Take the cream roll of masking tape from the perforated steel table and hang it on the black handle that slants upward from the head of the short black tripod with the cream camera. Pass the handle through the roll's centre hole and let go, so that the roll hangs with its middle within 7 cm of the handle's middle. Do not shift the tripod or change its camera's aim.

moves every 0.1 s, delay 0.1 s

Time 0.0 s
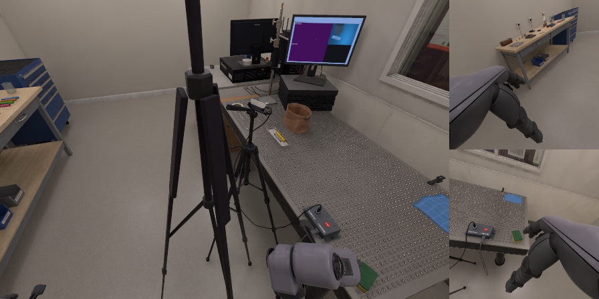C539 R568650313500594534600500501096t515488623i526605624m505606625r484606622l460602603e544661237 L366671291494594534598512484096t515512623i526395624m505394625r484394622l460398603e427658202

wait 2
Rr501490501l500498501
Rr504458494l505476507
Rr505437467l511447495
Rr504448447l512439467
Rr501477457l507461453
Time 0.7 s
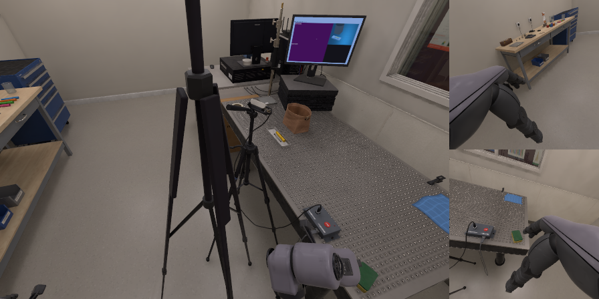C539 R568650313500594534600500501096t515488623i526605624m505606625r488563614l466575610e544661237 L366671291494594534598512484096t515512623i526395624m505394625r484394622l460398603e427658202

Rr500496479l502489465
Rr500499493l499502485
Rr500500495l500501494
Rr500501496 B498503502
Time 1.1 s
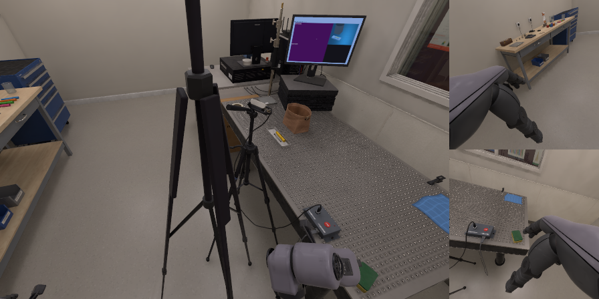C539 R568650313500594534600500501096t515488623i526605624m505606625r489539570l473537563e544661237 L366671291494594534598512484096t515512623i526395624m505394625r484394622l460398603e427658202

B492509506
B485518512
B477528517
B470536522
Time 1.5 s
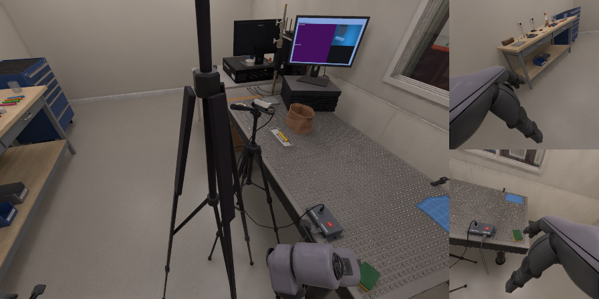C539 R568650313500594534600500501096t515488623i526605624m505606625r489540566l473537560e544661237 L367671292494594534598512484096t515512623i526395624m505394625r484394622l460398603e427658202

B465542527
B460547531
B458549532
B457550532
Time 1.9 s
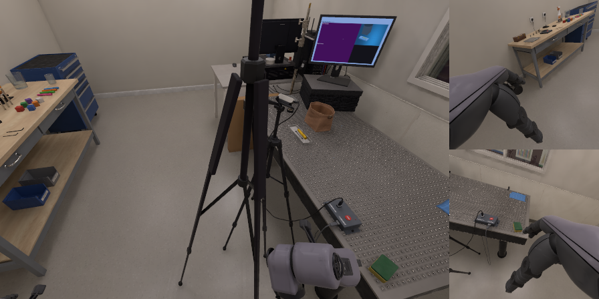C539 R568650313500594534600500501096t515488623i526605624m505606625r489540566l473537560e544661237 L366671292494594534598512484096t515512623i526395624m505394625r484394622l460398603e427658202

B458550532
B460547530
B463543528
B468537524
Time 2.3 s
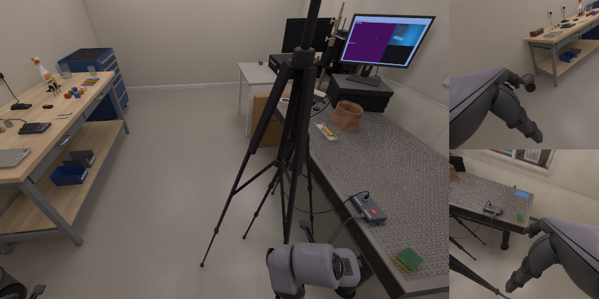C539 R568650313500594534600500501096t515488623i526605624m505606625r489540566l473537560e544660238 L366671291494594534598512484096t515512623i526395624m505394625r484394622l460398603e427658202

B474531521
B481523515
B489514509
hold
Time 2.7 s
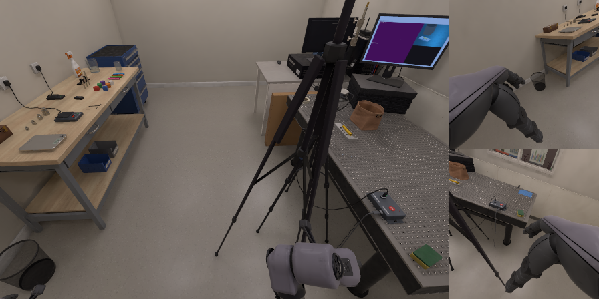C539 R568650313500594534600500501096t515488623i526605624m505606625r489540566l473537560e544660238 L366671291494594534598512484096t515512623i526395624m505394625r484394622l460398603e427658202

B504499503
B510495507
B516493513
B522491518
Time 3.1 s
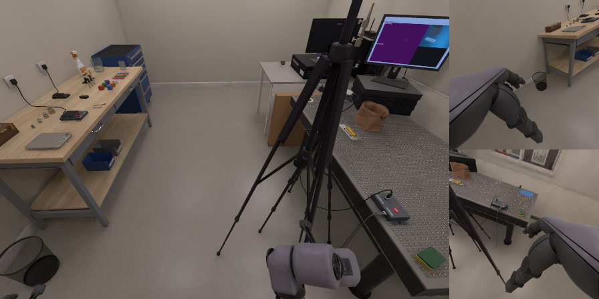C539 R568650313500594534600500501096t515488623i526605624m505606625r489540566l473537560e544661237 L366671291494594534598512484096t515512623i526395624m505394625r484394622l460398603e427658202

B529489522
B534487526
B540485530
B544483534
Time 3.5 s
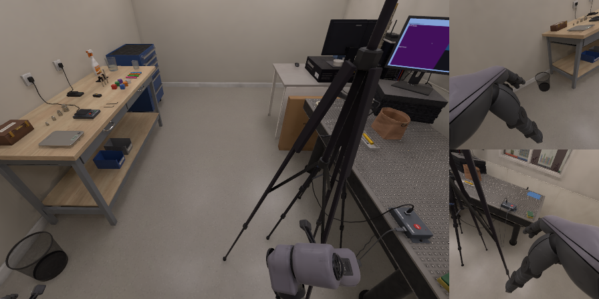C539 R568650313500594534600500501096t515488623i526605624m505606625r489540566l473537560e544661237 L366671291494594534598512484096t515512623i526395624m505394625r484394622l460398603e427658202

B549481538
B553480541
B557479544
B560477546
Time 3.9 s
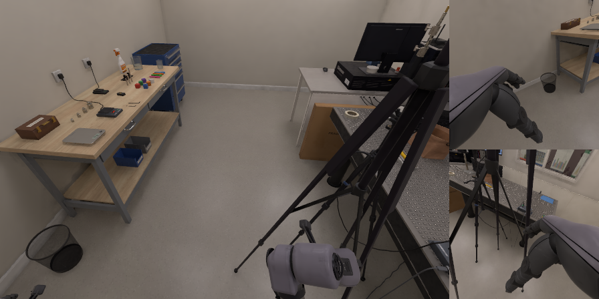C539 R568650313500594534600500501096t515488623i526605624m505606625r489540566l473537560e544660237 L366671291494594534598511484096t515512623i526395624m505394625r484394622l460398603e427658202

B564476549
B567475551
B569475553
B569475553
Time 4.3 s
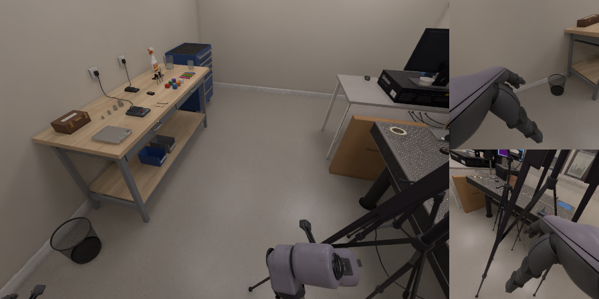C539 R568650313500594534600500501096t515488623i526605624m505606625r489540566l473537560e544661237 L366672291495594534598511484096t515512623i526395624m505394625r484394622l460398603e427658202

B570474554
B570474553
B570474553
B568475552
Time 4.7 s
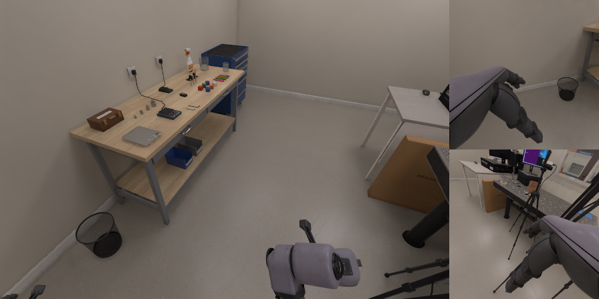C539 R568650313500594534600500501096t515488623i526605624m505606625r489540566l473537560e544661237 L366671291495594534598511484096t515512623i526395624m505394625r484394622l460398603e427658202

B566476551
B564477549
B561478547
B557478544
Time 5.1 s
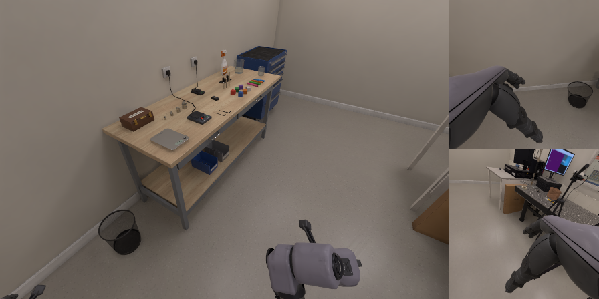C539 R568650313500594534600500501096t515488623i526605624m505606625r489540566l473537560e544661237 L366671291494594534598511484096t515512623i526395624m505394625r484394622l460398603e427658202

B555479543
B551480539
B546482535
B540485531
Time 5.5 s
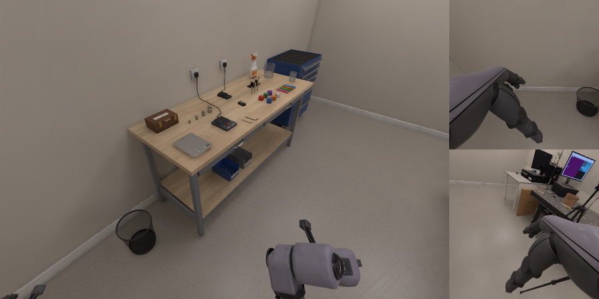C539 R568650313500594534600500501096t515488623i526605624m505606625r489540566l473537560e544661237 L366671292494594534598511484096t515512623i526395624m505394625r484394622l460398603e427658202

B534487527
B529488523
B523490518
B517493513
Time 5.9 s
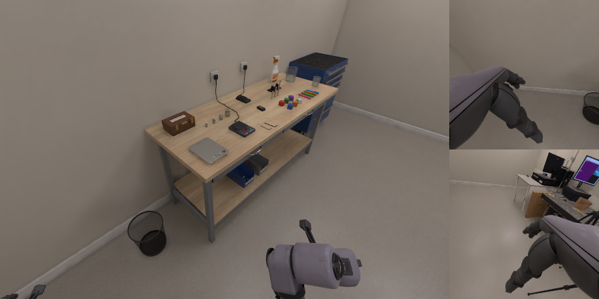C539 R568650313500594534600500501096t515488623i526605624m505606625r489540566l473537560e544661237 L366671292494594534598512484096t515512623i526395624m505394625r484394622l460398603e427658202

B511496508
hold
B501497500
B500493497
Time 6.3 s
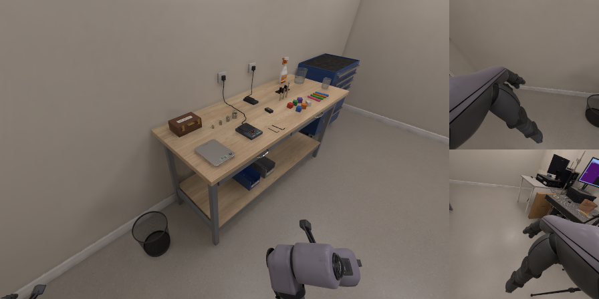C539 R568650313500594534600500501096t515488623i526605624m505606625r489540566l473537560e544661237 L366671292494594534598512484096t515512623i526395624m505394625r484394622l460398603e427658202

B501487495
B501482493
B502477491
B502472489
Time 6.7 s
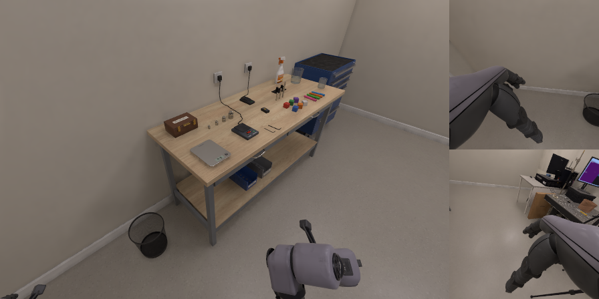C539 R568650313500594534600500501096t515488623i526605624m505606625r489540566l473537560e546661238 L366671291494594534598512484096t515512623i526395624m505394625r484394622l460398603e428658203

B502466487
B502461485
B503457483
B503453482
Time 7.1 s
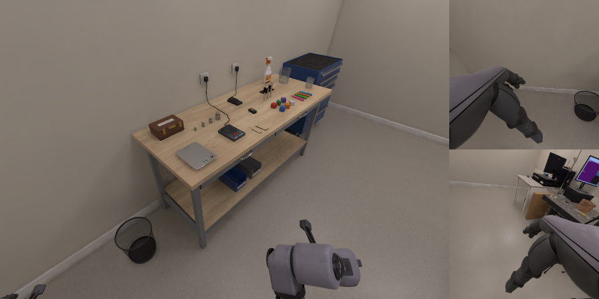C539 R568650313500594534600500501096t515488623i526605624m505606625r489540566l473537560e544661237 L366671291494594534598512484096t515512623i526395624m505394625r484394622l460398603e427658202

B503449480
B503445479
B503441477
B503439476
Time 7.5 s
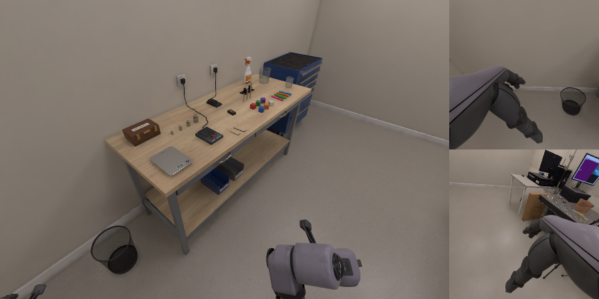C539 R568650313500594534600500501096t515488623i526605624m505606625r489540566l473537560e544661237 L366671291494594534598512484096t515512623i526395624m505394625r484394622l460398603e427658202

B503435474
B503433474
B503430473
B503427471
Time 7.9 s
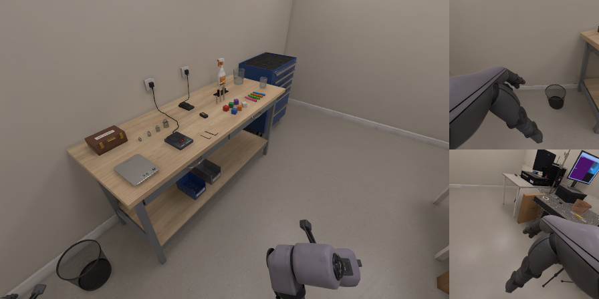C539 R568650313500594534600500501096t515488623i526605624m505606625r489540566l473537560e544661237 L366671292494594534598512484096t515512623i526395624m505394625r484394622l460398603e427658202

B503426471
B503425471
B503425471
B503424470
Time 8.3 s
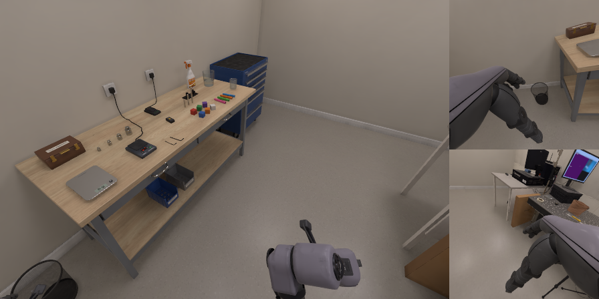C539 R568650313500594534600500501096t515488623i526605624m505606625r489540566l473537560e544661237 L366672292494594534598512484096t515512623i526395624m505394625r484394622l460398603e427658202

B504424470
B504424470
B503426471
B503425470
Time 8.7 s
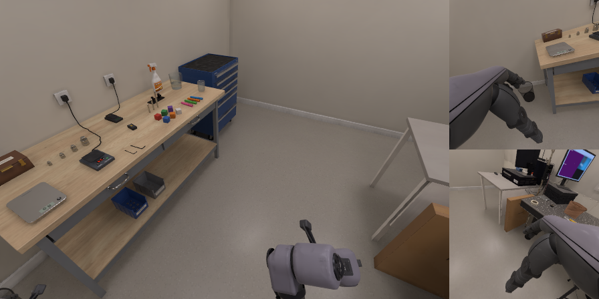C539 R568650313500594535600500501096t515488623i526605624m505606625r489540566l473537560e544661237 L366672292494594534598512484096t515512623i526395624m505394625r484394622l460398603e427658202

B503426471
B503430473
B503431473
B503435474
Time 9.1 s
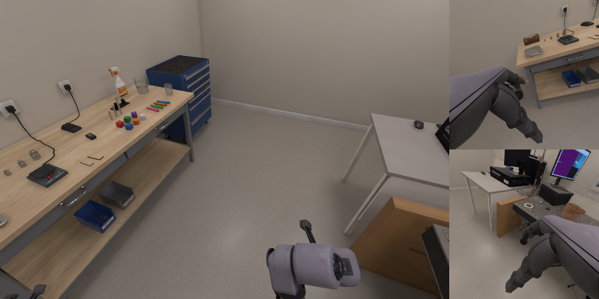C539 R568650313500594534600500501096t515488623i526605624m505606625r489540566l473537560e544661237 L366671292494594534598512484096t515512623i526395624m505394625r484394622l460398603e427658202

B503438475
B503441477
B503444478
B503446479
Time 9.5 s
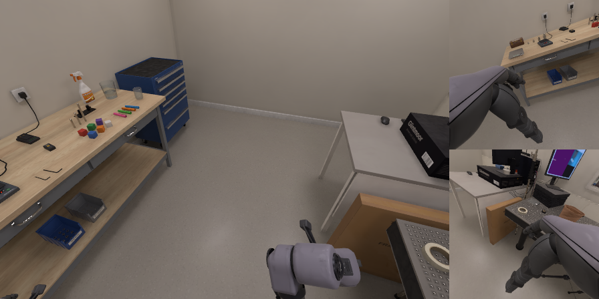C539 R568650313500594534600500501096t515488623i526605624m505606625r489540566l473537560e544661237 L366671292494594534598512484096t515512623i526395624m505394625r484394622l460398603e427658202

B503451481
B503456483
B502461485
B502465486
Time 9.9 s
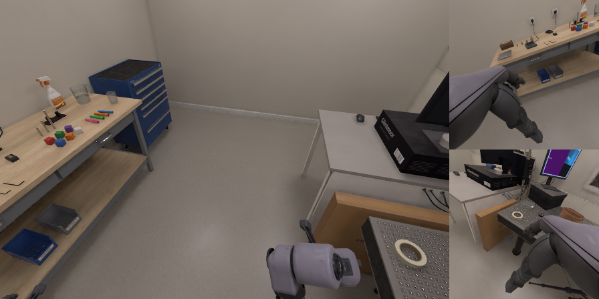C539 R568650313500594534600500501096t515488623i526605624m505606625r489540566l473537560e544661237 L366671292494594534598512484096t515512623i526395624m505394625r484394622l460398603e427658202

B502470488
B502476490
B501480492
B501486495
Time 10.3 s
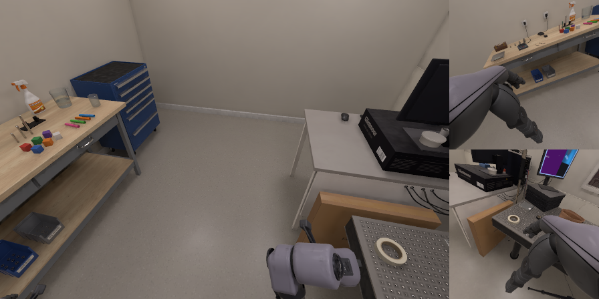C539 R568650313500594534600500501096t515488623i526605624m505606625r489540566l473537560e544661237 L366671292494594534598512484096t515512623i526395624m505394625r484394622l460398603e427658202

B501491497
hold
hold
hold
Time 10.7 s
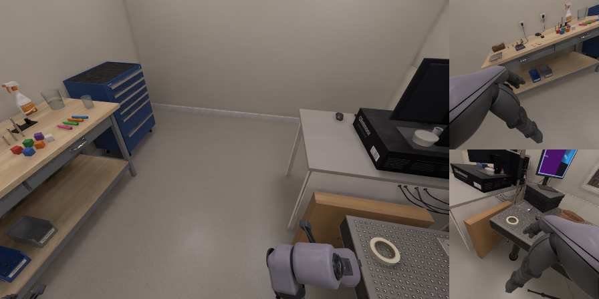C539 R568650313500594534600500501096t515488623i526605624m505606625r489540566l473537560e544661237 L366671292494594534598512484096t515512623i526395624m505394625r484394622l460398603e427658202

hold
hold
R508503504500498495500t500502501i500499501m500498500
R517507509501496490500t500505501i500495501m500495500
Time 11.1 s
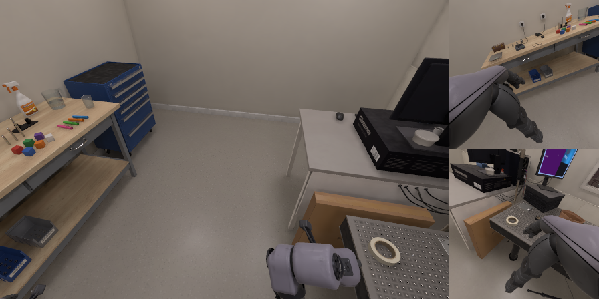C539 R568650313500594534600500501096t515488623i526605624m505606625r489540566l473537560e544661237 L366671292494594534598512484096t515512623i526395624m505394625r484394622l460398603e427658202

R527512515501493484500t500508501i499492501m500492500
R532515518500490480500t500510501i499491500m500490500
R536518521499487477500t500510500i500494499m500489500
R538520523498485477500t500510500m500489500
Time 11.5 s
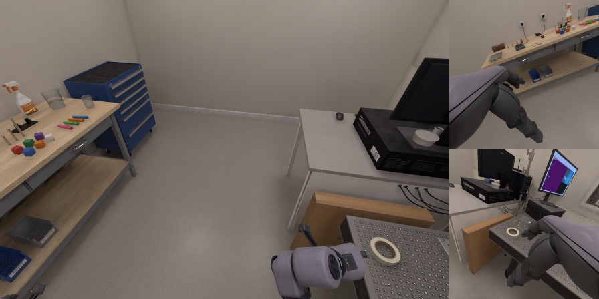C539 R579654319516592535597479511085t515496624i525595627m505598625r489540566l473537560e556663234 L366671291494594534598512484096t515512623i526395624m505394625r484394622l460398603e427658202

R543525524496484478500t500511500i500496499m500489500
R548527525494485480500t500511500i499494499m500489500
R553527523493488484500t500505500i499491500m500495500
R557525522492491488500t500504500i500496500m500496500
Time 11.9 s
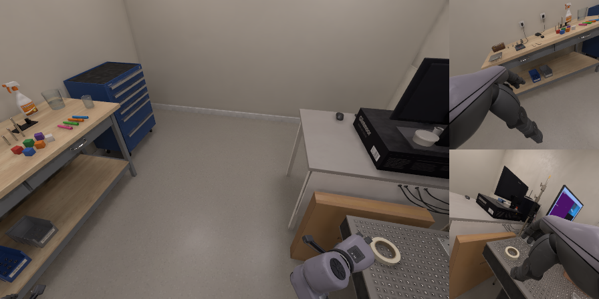C539 R597664329537586536581452533062t515509624i524588626m505584625r489540566l473537560e579662229 L366671291494594534598511484096t515512623i526395624m505394625r484394622l460398603e427658202

R559520519492496493500i500495500
R561516517492499497500t500503500i500499500m500497500
R562515517493500500500t500512499i500494500m500493499r500500497l500500498
R563516516494500503500t500501500i500498500m500500499r500500499l500501500
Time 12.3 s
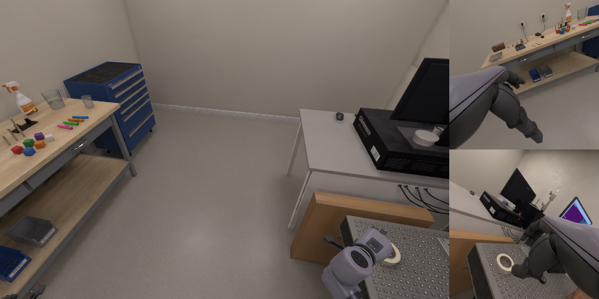C539 R622673337544585528572447545053t515513624i524582625m505580625r489540566l473537560e601653232 L366671291494594534598512484096t515512623i526395624m505394625r484394622l460398603e427658202

R561516515496500506500t500498500m500502500r500500501
R559515515498499509500r500500502l500500501
R552513512500499511500r500500501
R545510510501499512500
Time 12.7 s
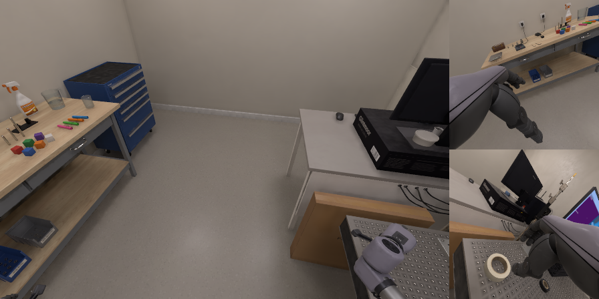C539 R648680344537590523575456549050t515515624i523580625m505580625r489540566l473538560e615641238 L366671291494594534598512484096t515512623i526395624m505394625r484394622l460398603e427658202

R533507507502499510500
R522504504503500508500
R512502502
hold
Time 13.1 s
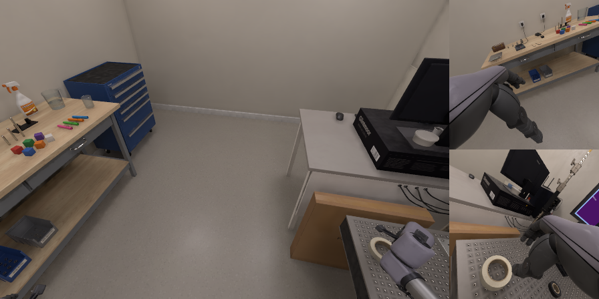C539 R662684347523594525581467549051t515514624i523580625m505580625r489540566l473538560e621634241 L366671292494594534598512484096t515512623i526395624m505394625r484394622l460398603e427658202

hold
hold
hold
hold
R500502500 L500502500
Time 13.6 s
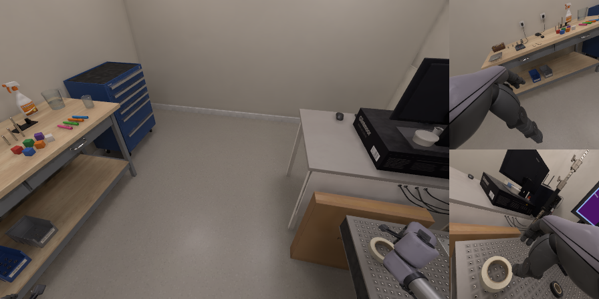C539 R663684347523594526581467549051t515514624i523580625m505580625r489540566l473538560e622634242 L366671291494594534598512484096t515512623i526395624m505394625r484394622l460398603e427658202

R500508500e501507499 L500508500e500508500
R500516500e501516499 L500516500e500517500
R500524499e500523500 L500523500e500523500
R500527500e498525501 L500526500e501523499
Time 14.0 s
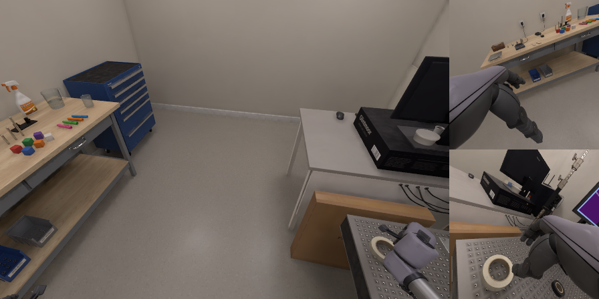C539 R663684347523594526581467549051t515514624i523580625m505580625r489540566l473538560e621634242 L366672291494594534598512484096t515512623i526395624m505394625r484394622l460398603e427658202

R500527500e497525501 L500527500e501523499
R500523500e499522500 L500524500e500522499
R500521500e500521500 L500522500e500521500
R500521500e501520500 L500520500e500521500
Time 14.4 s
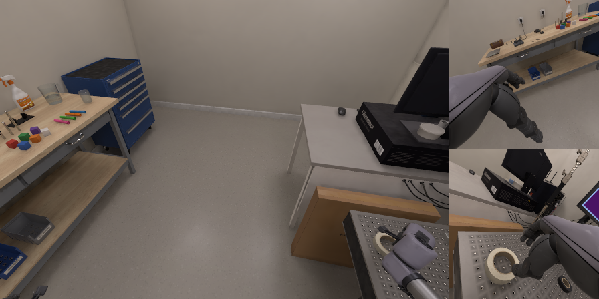C539 R663686347523594526581467549051t515514624i523580625m505580625r489540566l473538560e621635242 L366673292494594534598512484096t515512623i526395624m505394625r484394622l460398603e428658202

R500519500e502519499 L500518500e499521500
R500512500e505515498 L500512500e498518501
hold
L500500500
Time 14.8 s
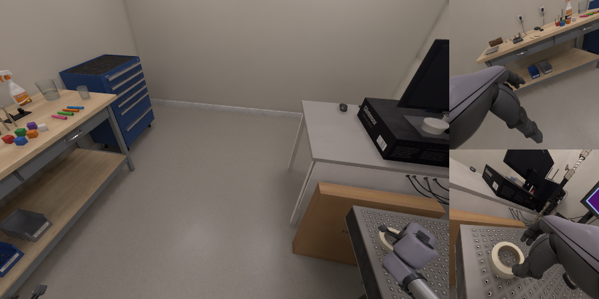C539 R663684347523594526581467549051t515514624i523580625m505580625r489540566l473538560e621634242 L366672291494594534598512484096t515512623i526395624m505394625r484394622l460398603e427658202

hold
R499502500500500501500
hold
R500504501t500503500i500497500m500497500
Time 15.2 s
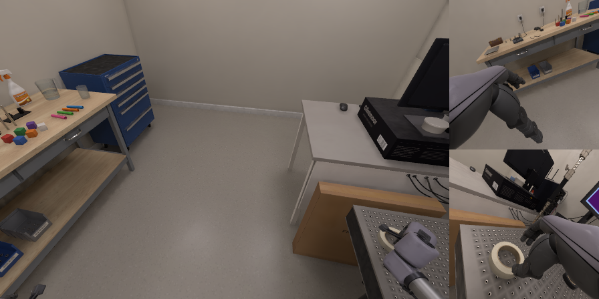C539 R663684347522594526581467549051t515514624i523580625m505580625r489540566l473538560e622634242 L366671291494594534598512484096t515512623i526395624m505394625r484394622l460398603e427658202

R500514503t500505500i500495500m500495500
R500526504501499500500t500505500
R499535504t500501500i500499500m500499500
R499537502t500507499i500496499m500497499r500500499l500500499
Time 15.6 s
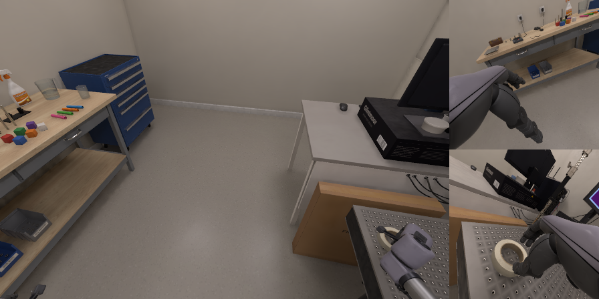C539 R663689348522594526581468549043t515518624i523576625m505576625r489540566l473538560e618637244 L366671291494594534598512484096t515512623i526395624m505394625r484394622l460398603e427658202

R499531501t500499500i500499500m500499500r500500499l500500499
R499525500500500500500t500501500r500499500l500500501
R500519500t500510498i500495499m500495499r500500499l500500499
R500514500t500501500i500499500m500499500r500500501l500500501
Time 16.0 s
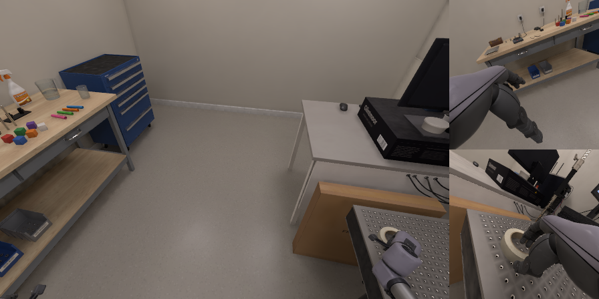C539 R663703349521594526581468549040t515519624i523574625m505575625r489540566l473538559e609642249 L366671291494594534598512484096t515512623i526395624m505394625r484394622l460398603e427658202

R499507500t500506499i500496499m500497499r500500499l500500499
Rt500493502i500502501m500502501r500500501l500500501
Rt500492502
R500502499t500490502
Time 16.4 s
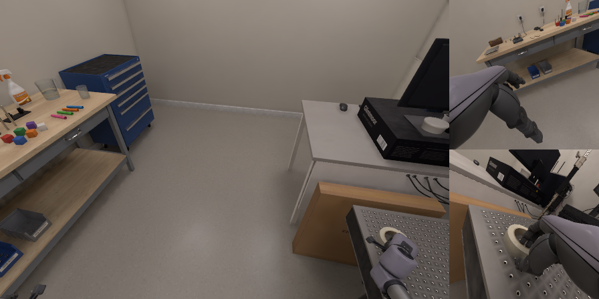C539 R663706349521594527581468549029t515527623i523571625m505572624r489540565l473538559e607643251 L366671291494594534598512484096t515512623i526395624m505394625r484394622l460398603e427658202

R500503499t500497501i500498500m500498500
R500504498t500502501i499494500m500495500
R500505498
R500505498t500502501i499494500m500495500
